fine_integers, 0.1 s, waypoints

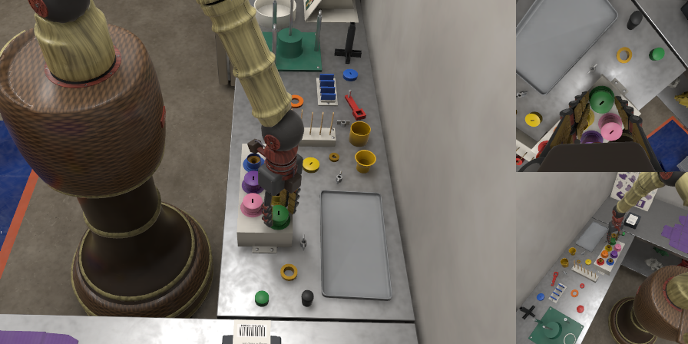R 510 -298 101, 0 0 -100, -70 -72 0, 54. Camera 474 -974 1093, -1 62 -78, 100 1 0
50951,-29840,10129,29065,-11819,-5,5376

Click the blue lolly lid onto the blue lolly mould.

50982,-29842,10176,29112,-11738,-127,5607
